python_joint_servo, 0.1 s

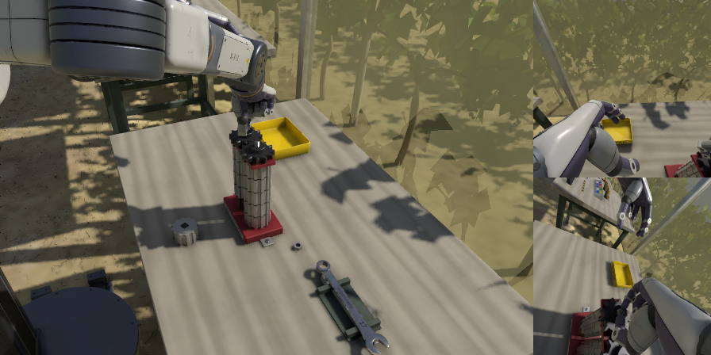R joints 105 49 -126 104 102 -28 -13, 543 -167 220, 0 -1 -100, 54 84 0, 5, tips 18 32 106, 18 60 108, 6 45 62, -10 42 56, -22 42 51. L joints 33 16 -30 115 21 -86 68, 573 40 292, 15 -56 -82, -97 -26 0, 72, tips 15 -3 124, 24 -90 125, 6 -90 125, -10 -40 66, -21 -39 60. Torso joints 765. Base. Camera 274 -877 677, 32 73 -61, 92 -40 1
right.servo_j([1.829, 0.856, -2.196, 1.808, 1.787, -0.483, -0.224])
right.gripper.move(0.005)
right.move_thumb(0.018, 0.032, 0.106)
right.move_index(0.018, 0.060, 0.108)
right.move_middle(0.006, 0.045, 0.062)
right.move_ring(-0.010, 0.042, 0.056)
right.move_little(-0.022, 0.042, 0.051)
left.servo_j([0.583, 0.276, -0.519, 2.012, 0.360, -1.506, 1.187])
left.gripper.move(0.072)
left.move_thumb(0.015, -0.003, 0.124)
left.move_index(0.024, -0.090, 0.125)
left.move_middle(0.006, -0.090, 0.125)
left.move_ring(-0.010, -0.040, 0.066)
left.move_little(-0.021, -0.039, 0.060)
torso.move(0.765)
base.move(0.000, 0.000, 0.000)

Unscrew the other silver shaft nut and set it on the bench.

right.servo_j([1.619, 0.870, -1.910, 1.670, 2.018, -0.739, -0.752])
right.gripper.move(0.000)
right.move_thumb(0.018, 0.038, 0.104)
right.move_index(0.019, 0.052, 0.104)
right.move_ring(-0.010, 0.041, 0.057)
right.move_little(-0.021, 0.041, 0.052)
left.servo_j([0.583, 0.276, -0.518, 2.008, 0.361, -1.503, 1.186])
left.move_middle(0.006, -0.089, 0.125)
left.move_little(-0.020, -0.039, 0.060)
